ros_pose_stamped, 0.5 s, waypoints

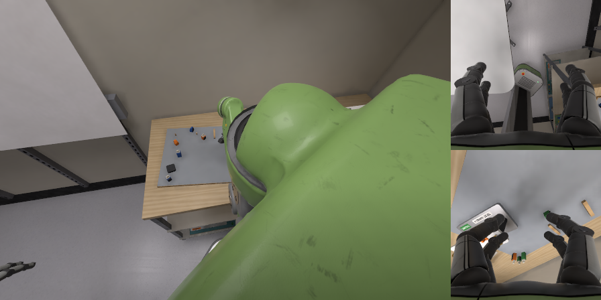R 309 -509 130, -4 -21 -98, 99 -15 -1, 68, tips 19 -42 146, 18 42 147, -18 41 146, -18 -41 146. L 515 322 202, 0 0 -100, 52 -85 0, 126, tips 18 74 147, 18 -74 147, -18 -74 147, -18 74 147. Base. Head -56 55. Camera 73 -60 784, 32 -48 -82, -83 -56 0
right_pose: {position: {x: 0.3086, y: -0.5092, z: 0.1299}, orientation: {x: 0.755, y: 0.647, z: -0.083, w: 0.068}}
right_gripper: {position: 0.0684}
right_thumb: {thumb_x: 0.0186, thumb_y: -0.0425, thumb_z: 0.1462}
right_index: {index_x: 0.0184, index_y: 0.0419, index_z: 0.1465}
right_middle: {middle_x: -0.0184, middle_y: 0.0414, middle_z: 0.1462}
right_ring: {ring_x: -0.0184, ring_y: -0.0415, ring_z: 0.1463}
left_pose: {position: {x: 0.5147, y: 0.3224, z: 0.2018}, orientation: {x: 0.963, y: 0.269, z: 0.002, w: 0.000}}
left_gripper: {position: 0.1261}
left_thumb: {thumb_x: 0.0184, thumb_y: 0.0740, thumb_z: 0.1466}
left_index: {index_x: 0.0184, index_y: -0.0741, index_z: 0.1465}
left_middle: {middle_x: -0.0184, middle_y: -0.0741, middle_z: 0.1465}
left_ring: {ring_x: -0.0184, ring_y: 0.0741, ring_z: 0.1465}
base: {forward: 0.0000, left: 0.0000, turn_left: 0.000}
head: {pan: -0.978, tilt: 0.961}

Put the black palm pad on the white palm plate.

right_pose: {position: {x: 0.4606, y: -0.3809, z: 0.1009}, orientation: {x: 0.524, y: 0.833, z: -0.095, w: 0.150}}
right_gripper: {position: 0.0693}
right_thumb: {thumb_x: 0.0186, thumb_y: -0.0426, thumb_z: 0.1462}
right_index: {index_x: 0.0184, index_y: 0.0422, index_z: 0.1466}
right_middle: {middle_x: -0.0184, middle_y: 0.0409, middle_z: 0.1464}
right_ring: {ring_x: -0.0184, ring_y: -0.0409, ring_z: 0.1465}
left_pose: {position: {x: 0.5151, y: 0.3226, z: 0.2014}, orientation: {x: 0.963, y: 0.269, z: 0.002, w: 0.001}}
base: {forward: 0.0001, left: 0.0000, turn_left: 0.000}
